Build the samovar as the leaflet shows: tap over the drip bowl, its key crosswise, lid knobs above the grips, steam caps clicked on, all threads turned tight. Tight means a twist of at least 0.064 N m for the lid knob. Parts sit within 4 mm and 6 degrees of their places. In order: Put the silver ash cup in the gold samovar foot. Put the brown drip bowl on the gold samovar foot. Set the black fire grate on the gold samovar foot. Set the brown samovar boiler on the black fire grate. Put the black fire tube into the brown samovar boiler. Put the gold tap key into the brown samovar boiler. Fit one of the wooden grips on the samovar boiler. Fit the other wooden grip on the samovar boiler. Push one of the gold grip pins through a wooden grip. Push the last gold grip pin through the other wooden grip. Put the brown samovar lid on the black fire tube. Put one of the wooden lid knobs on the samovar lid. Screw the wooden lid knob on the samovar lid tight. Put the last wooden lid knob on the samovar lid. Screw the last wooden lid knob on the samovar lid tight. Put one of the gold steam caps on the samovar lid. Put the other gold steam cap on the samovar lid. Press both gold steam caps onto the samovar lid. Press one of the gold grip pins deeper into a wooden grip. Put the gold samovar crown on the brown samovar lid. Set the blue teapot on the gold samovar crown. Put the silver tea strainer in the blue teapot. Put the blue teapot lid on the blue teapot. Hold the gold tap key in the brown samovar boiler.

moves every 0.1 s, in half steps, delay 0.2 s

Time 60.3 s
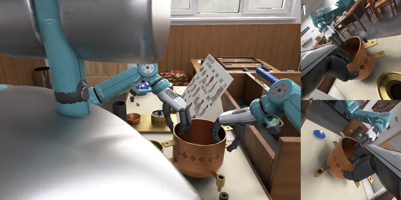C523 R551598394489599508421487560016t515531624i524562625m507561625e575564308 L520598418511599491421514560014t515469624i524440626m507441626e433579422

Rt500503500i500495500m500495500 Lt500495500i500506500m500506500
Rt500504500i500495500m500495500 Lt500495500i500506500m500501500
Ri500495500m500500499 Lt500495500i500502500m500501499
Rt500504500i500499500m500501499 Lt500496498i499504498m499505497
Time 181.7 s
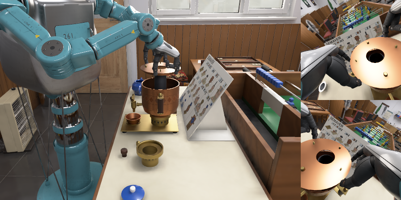C523 R513563466492596527598502521045t512506624i514587625m506544569e432536413 L503562504503597477403498478044t512492625i514411625m506456569e497531578

R496516503501500498500 L500520491496502498500
R496518503 L499520493
R497512505 L500512496
R499510506 L500508496
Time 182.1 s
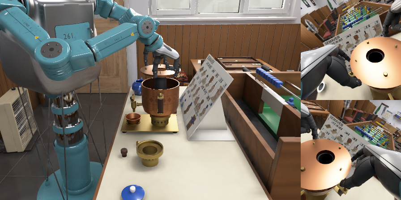C523 R512566465493596527598501520045t512506624i514587625m506544569e431538412 L503566503504597476402498478044t512492625i514411625m506456569e496532578

R499508506 L500508496
R498508508 L500510496
R498512508 L500512496
R498518508 L500518496
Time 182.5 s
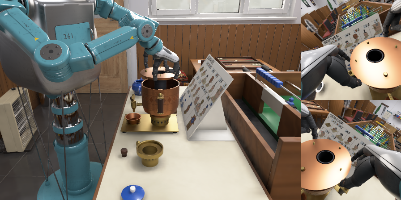C523 R512569465493596527598501520045t512506624i514587625m506544569e430539413 L503568503503597476402498478044t512492625i514411625m506456569e495533579

R498524508 L500522496
R498526508 L499526497
R498526508 L499526497
R498520508 L500518496
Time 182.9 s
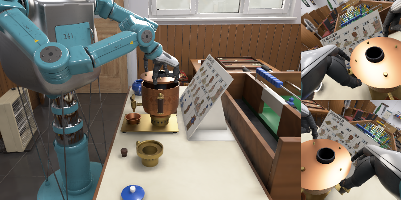C523 R512573465493596527598501520045t512506624i514587625m506544569e429541413 L503573503503597476402498478044t512492625i514411625m506456569e494535580

R499514506 L500512496
R499510506 L498510495
R498508508 L500510496
R498508508 L500510496e503496499
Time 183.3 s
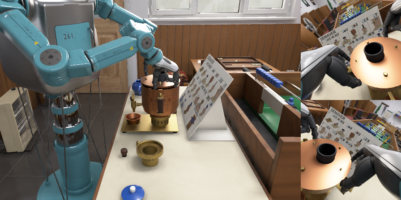C523 R512577465493596527598501520045t512506624i514587625m506544569e429543414 L503577503504597476402498478044t512492625i514411625m506456569e493537580

R499508506 L500508496e503496499
R499506506
L500500496
hold
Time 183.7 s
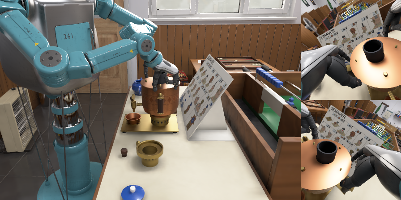C523 R512579465493596527598501520045t512506624i514587625m506544569e428543414 L503579503504597476402498478044t512492625i514411625m506456569e493537580

hold
R500498500t503504500m500500499 L498498504t503499500m500500499
R502498492t503503500i501497500m500500501 L497498510
R503496486t503500500i501500500m500500503 L496498516
R505492482t502497500i500504500m500500505 L495494518t501500500
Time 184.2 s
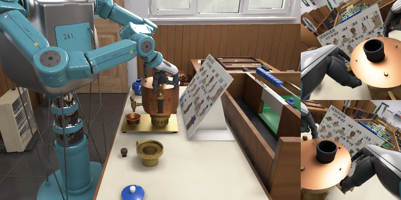C523 R512579465493596527598501521042t514507624i515586625m506544569e428543414 L503579504504597476402498479042t514492625i515413626m506456569e493537582

R506474480m500500504 L498482517t500504500i500497500m500500506
R506454476498502499500t500498500 L499470515
R499438463491510495500 L497466514
R488436450486518493500 L498468512
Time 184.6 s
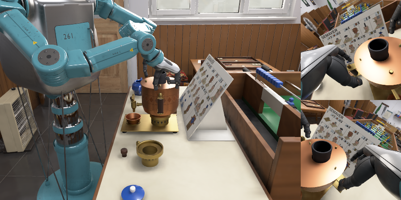C523 R514572460494596526598501519047t515505624i515589625m506544574e428541412 L502574508504597475402498479046t515495625i515412626m506456574e493535585

R470458432481524492500 L498480508
R455482418480526491500e450492444
R453486414479524493500e446490444
R456478416479524493500
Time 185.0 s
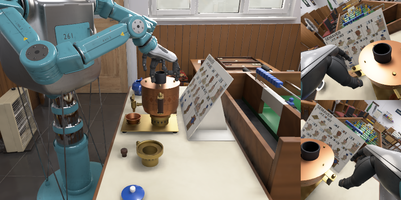C523 R507564444504599513600496502047t515504624i515589625m506544574e422538402 L502571510504597476402498479047t515495625i515411626m506456574e493533586

R465474429482520495500
R474478446486516497500
R486488470
hold
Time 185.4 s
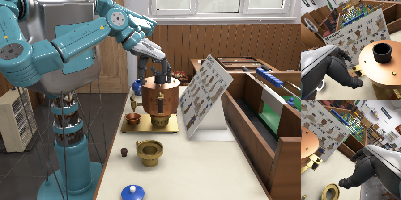C523 R501560431508600501599492490047t515504624i515589625m506544574e414535394 L502571510504597476402498479047t515495625i515411626m506456574e493533586

R501500498499500502500
hold
hold
Lt500502500i501497500m500500504
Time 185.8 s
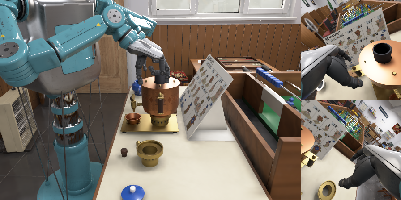C523 R500559429508600500599492489047t515504624i515589625m506544574e413535394 L502571510504597476402498479047t515495625i515411626m506456574e493533586

Lt500507500i504494500m499496521
Lt501509500i506487499m498474543
Lt501509499i506486498m500449544
Lt500510498i505491498m501449527
Li503496499m502467507
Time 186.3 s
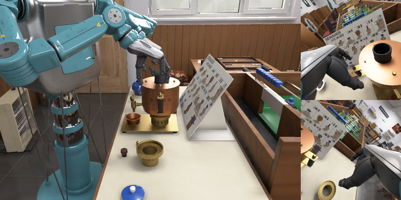C523 R500559429508600500599492489047t515504624i515589625m506544574e413535394 L502571510504597476402498479066t515503625i520401626m504444609e493533586

Lm501485500
Lt500502500m501490500
hold
Lt500501500i500501501
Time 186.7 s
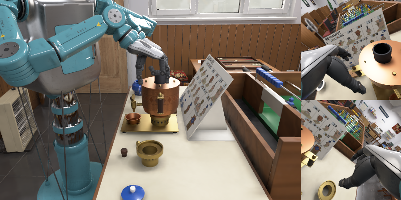C523 R500559429508600500599492489047t515504624i515589625m506544574e413535394 L502571510504597476402498479096t515511623i524394624m506399625e493533586

hold
L503500504500502500500t500498500i500507501m500503499
L513506514502510501500t500492502i500512501m500508500
L527514526502520501500t500488501i500513500m500511499
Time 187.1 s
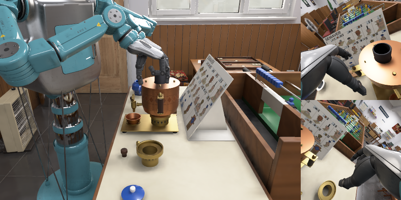C523 R500559429508600500599492489047t515504624i515589625m506544574e413535394 L503571510503597476402498480096t515511623i524400625m507396625e493533587

L539520541504528500500t500485501i500511500m500512500
L542526549505532498500t500488500i500511500m500512500
L534532556504534497500t500489500i500512500m500512500
L523536560504536497500t500488500i500512500m500512500
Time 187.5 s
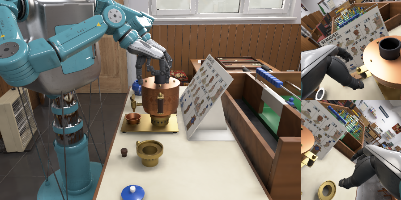C523 R500559429508600500599492489047t515504624i515589625m506544574e413535394 L510576519499598479400499501067t515495625i524415625m507411625e488526601

L507538560504536497500t500489500i500510500m500512500
L491540559504534497500t500490500i500505500m500511500
L474540554504534497500t500497500i500503500m500505500
L461538547504536497500t500497500m500504500
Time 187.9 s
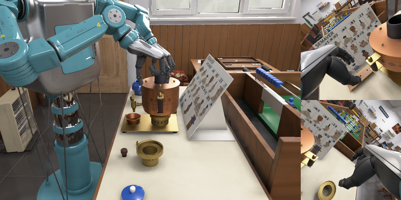C523 R500559429508600500599492489047t515504624i515589625m506544574e413535394 L511583530496598482403501523043t515483625i524426625m507424625e479518615

L448534538504536497500t500500499m500501500
L441528530502534496500t500496499i500503499m500502499
L441522521502530496500t500499500i500501500m499500500
L450518514502526496500t500497500i500502500m500502500
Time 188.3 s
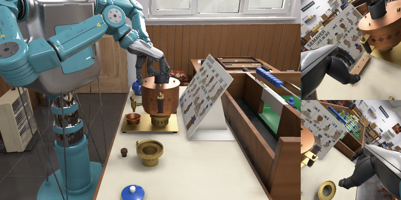C523 R500559429508600500599492489047t515504624i515589625m506544574e413535394 L501590539495599486412502547038t515480624i524428625m507427625e471511623

L469510506t500499500i500499500m500500501
L489504503502506501500i500499500
hold
hold
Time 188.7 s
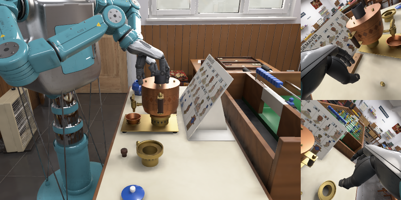C523 R500559429508600500599492489047t515504624i515589625m506544574e413535394 L494593541495599488419503558035t515478624i524428625m506428626e469509624

L500500500
B498491501
B496476502
B494461503
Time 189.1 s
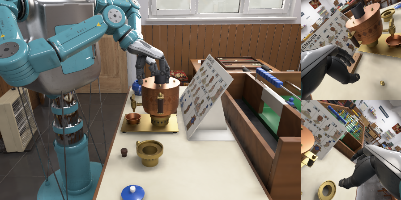C523 R500559429508600499599492490047t515504624i515589625m506544574e413535393 L494593541495599488419503558035t515478624i524428625m506428626e468509623

B493452503
B493452504
B494460504
B495474502
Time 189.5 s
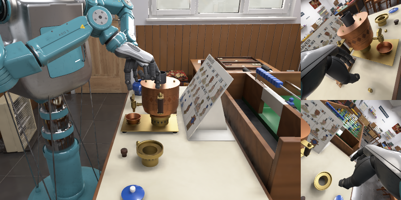C523 R489559413508600500599492490047t515504624i515589625m506544574e403535377 L482592525495599488418503557035t515478624i524428625m507428626e456509608

B498490501
hold
hold
hold
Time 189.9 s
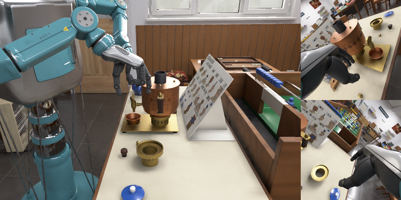C523 R486559408508600500599492491047t515504624i515589625m506544574e400535371 L478592520495599488418503557035t515478624i524428625m506428626e451509603

hold
R498500499
hold
hold
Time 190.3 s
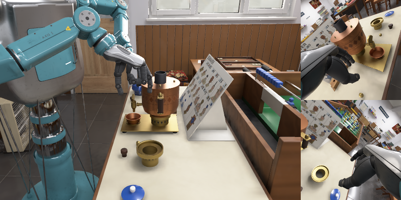C523 R486559409508600500599492491047t515504624i515589625m506544574e400535372 L478593520495599488418503557035t515478624i524428625m507428626e452509603

hold
hold
hold
hold
hold
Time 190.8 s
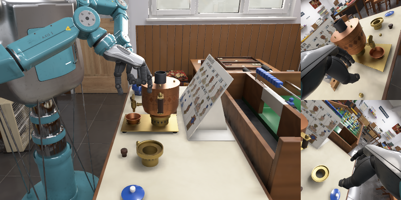C523 R486559409508600500599492491047t515504624i515589625m506544574e400535372 L478593520495599488418503557035t515478624i524428625m507428626e451509603

Le496506500
hold
Le491508504
hold
Le489512503
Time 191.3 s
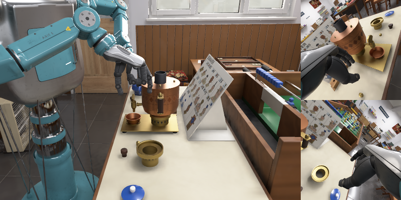C523 R486559409508600500599492491047t515504624i515589625m506544574e400535372 L479592520495599488418503557035t515478624i524428625m506428626e451510604

hold
Le489512503
hold
Le484516505
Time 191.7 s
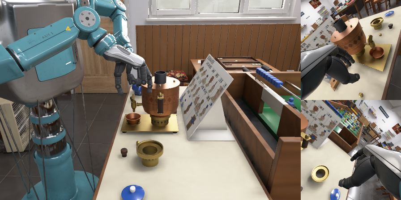C523 R486560409508600500599492491047t515504624i515589625m506544574e400535372 L479592520495599488418503557035t515478624i524428625m507428626e449512604

Le476524507
Le469532506
L501500498e465538506
Le459546505
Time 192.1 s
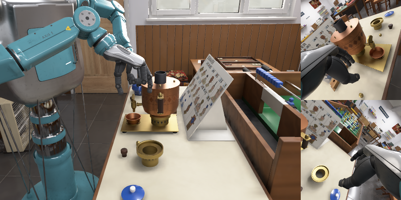C523 R486559409508600500599492491047t515504624i515589625m506544574e400535372 L478593520495599488418502557035t515478624i524428625m507428626e444517606

Le453554500
Le446558499
Le443562492
Le446560487
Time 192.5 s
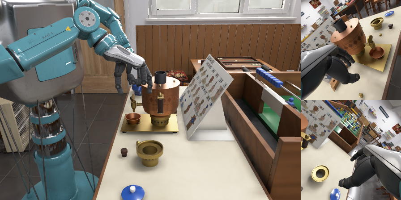C523 R486560409508600500599492491047t515504624i515589625m506544574e400535372 L479592520495599488418503557035t515478624i524428625m506428626e435527606

Le464538490
L500500500
hold
hold
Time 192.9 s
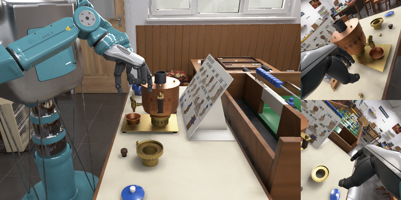C523 R486559409508600500599492491047t515504624i515589625m506544574e400535372 L478592520495599488418503557035t515478624i524428625m506428626e427535604

hold
L495510518501512498500
L489520537502524496500
L486526552502532496500
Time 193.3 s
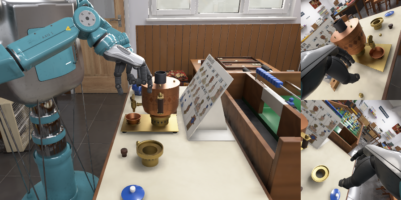C523 R486560409508600500599492491047t515504624i515589625m506544574e400535372 L478593522495599489419503559035t515478624i524428625m506428626e427533605

L484526555502536496500
L484526555502536496500e522426514
L484524555502536496500e510444510
L488518552503532495500e487476507
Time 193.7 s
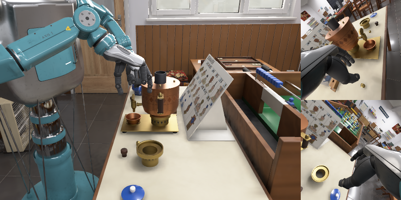C523 R486559409508600500599492491047t515504624i515589625m506544574e400535372 L475599533496600491437504577035t515478624i524428625m507428626e430516610

L490512544503526495500e468502505
L489508542502524496500e456512506
L486506547500530496500e444522504
L485506553500534496500e436538498
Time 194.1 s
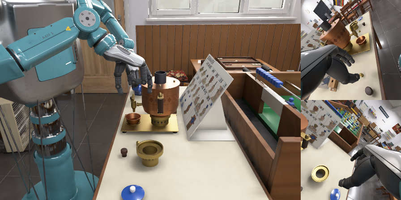C523 R486559409508600500599492491047t515504624i515589625m506544574e400535372 L473602545498600494456505590035t515478624i524428625m506428626e425514612

L486524543498538495500e451554490
L491546525498538495500e480564483
L497558510500530496500e503558481
L499554502501520498500
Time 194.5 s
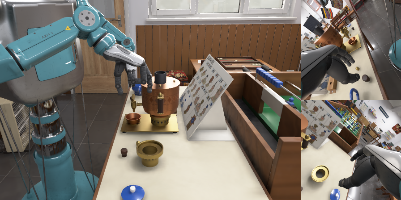C523 R486559409508600500599492491047t515504624i515589625m506544574e400535372 L471607552500600493478507597035t515478624i524428625m507428626e415525610

L498534499501510498500
L500512500
hold
hold
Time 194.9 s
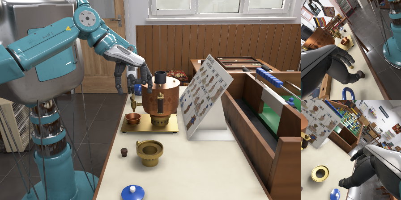C523 R486559409508600500599492491047t515504624i515589625m506544574e400535372 L470614552501600493487507599035t515478624i524428625m507428626e417531608

L500500500
hold
hold
L499502502
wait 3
L504516500500498500500
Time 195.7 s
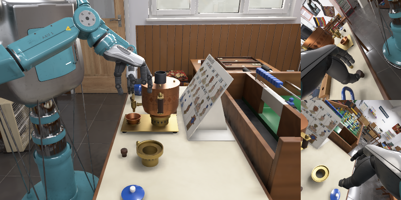C523 R486559409508600500599492491047t515504624i515589625m506544574e400535372 L470615552501600493487507599035t515478624i524428625m506428626e417531608

L509532500
L509536500500498500500
L502532501
L499526502
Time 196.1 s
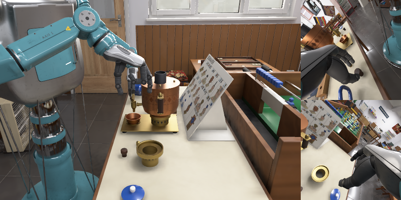C523 R486559409508600500599492491047t515504624i515589625m506544574e400535372 L472620552501600493486507599035t515478624i524428625m506428626e418535606

L500518500
L500510500
L500504500
L500502500
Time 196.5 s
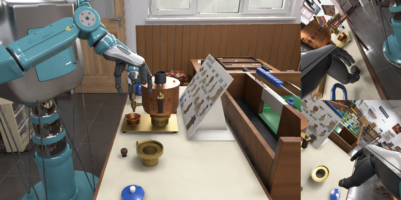C523 R486559409508600500599492491047t515504624i515589625m506544574e400535372 L472624552501600493486507599035t515478624i524428625m507428626e418538604

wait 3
Lt500496500i500505500m500506499
Lt500490500i500510500
Li500505500m500505500
Lt500497500i500505500m500504500
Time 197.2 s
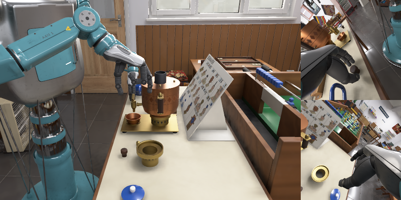C523 R486559409508600500599492491047t515504624i515589625m506544574e400535372 L472624552501600493486507599027t515475624i524433625m506432625e418538604

Lt500498500m500504500
Lt501493498i499505499m500503499
Lt502482494i499509497m499507497
Lt502479492i499510496m499508496
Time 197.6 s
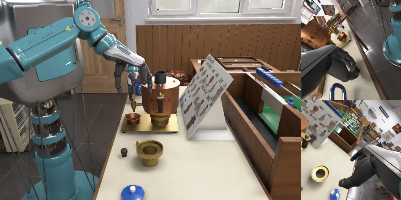C523 R486559409508600500599492491047t515504624i515589625m506544574e400535372 L472624552501600493486507599019t515471624i524437625m506436625e418538604

L500498500t501483494i499509497
L500492500t501484495i498510497m500508497
L500484500i498509497
L500474500t501485496m500507498
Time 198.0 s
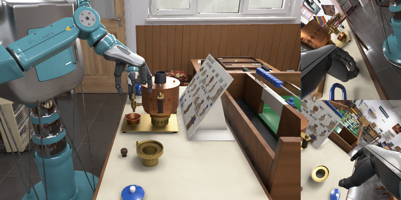C523 R486559409508600500599492491047t515504624i515589625m506544574e400535372 L472624552501600493486507599015t515468623i524438625m506437624e418537604

L500464500t501486496i499508498m500506498
L500458500t501487496
L500464500t501488496i499507498m500505498e502470513
Lt501490497i499506498
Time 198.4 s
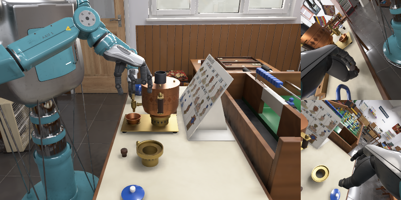C523 R486559409508600500599492491047t515504624i515589625m506544574e400535372 L472618552501600493486507599016t515468624i524438625m506437625e417533607

Lt501491498i499505499m500504499
Lt501492498m500503499
hold
L508490493500494500500t501493498i499504499
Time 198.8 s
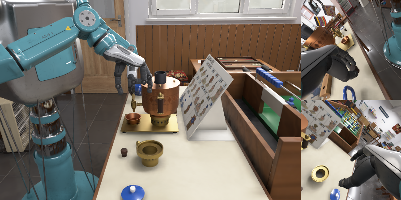C523 R486560409508600500599492491047t515504624i515589625m506544574e400535372 L472614552501600493486507599016t515469624i524438625m506436625e418530608

L522476484500484500500t501494498m500502499
L535462476500474500500t501495499i499503499
L543454471502466501500
L546448465500462500500t500494498
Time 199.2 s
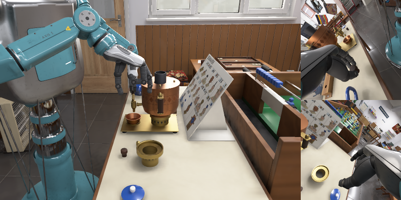C523 R486559409508600500599492491047t515504624i515589625m506544574e400535372 L476610549501600493475507597017t515469624i524438626m506436625e420528608

L546446461500462500500t500493498i499504498e516486504
L544444460500462500500t500492498i499505498m500503499e505512496
L542444459500462500500t501491498i499506499m500504499
L538444459500462500500t501488497i499507498m500505498
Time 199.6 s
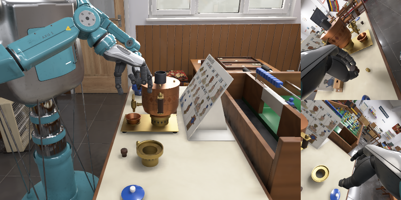C523 R486560409508600500599492491047t515504624i515589625m506544574e400535372 L485598542503600494450506587017t515469624i524438625m506436625e423525609

L536444458500462500500m500506498
L535442455498462499500t501489497i499506498m500505498
L533442454499462497500t501491498m500504499
L530442452501462498500i499505499
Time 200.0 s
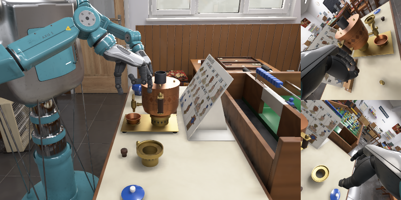C523 R486559409508600500599492491047t515504624i515589625m506544574e400535372 L492588534504600495431506572016t514469624i524439625m506437625e426532606

L528442451500460500500t501492498i499504499m500503499
L526442451500460500500t501493498
L526442451500462500500t501494498m500502499
L524442450498464499500t501495499i500503499
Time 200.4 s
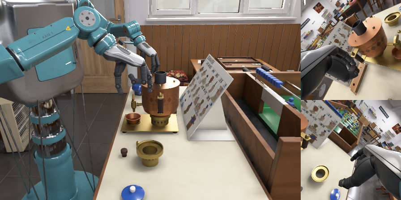C523 R486559409508600500599492491047t515504624i515589625m506544574e400535372 L498576524505600497414506550017t514469624i524438625m506437625e438540598

L522444446498464499500e583532415
L519446442500462500500t501494499e587530399
L520448441500462500500t501493498i499504499e583524386
L518452441500466500500
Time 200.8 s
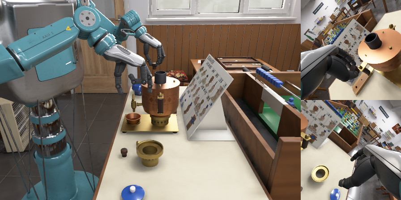C523 R486559409508600500599492491047t515504624i515589625m506544574e400535372 L503564513506600498403507525017t515469624i524438625m506436625e456548580

L510460447500472500500t501494498i499503499e570478419
L507468449500476500500e582418464
L507474452500474500500e588376483
L509478453500472500500t501492498i499505499m500503499e580364472
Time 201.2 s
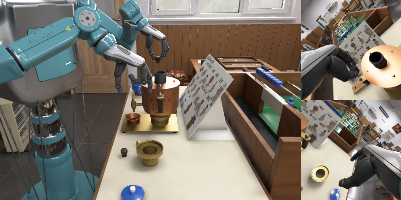C523 R486560409508600500599492491047t515504624i515589625m506544574e400535372 L506555500506600499400506502017t515469624i524438625m506436625e472542563

L507480449499472502500t501490498i499506499m500504499e565372455
L503484438499470502500e551388430
L502490428499466502500t501491498e538402407
L497504424500462500500t501493498i499505498m500503499e525424393
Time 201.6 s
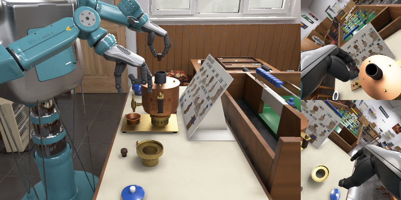C523 R486559409508600500599492491047t515504624i515589625m506544574e400535372 L507550488506600501402506479016t515469624i524438626m506436625e486516554

L495518425500462500500t501495499i499504499m501502500e511450390
L494536438498462499500t500497499i499503499m501501500e500482402
L493554453498464499500i500502499e493502419
L494562472500472500500t500498499i500502499m500501499e492510443
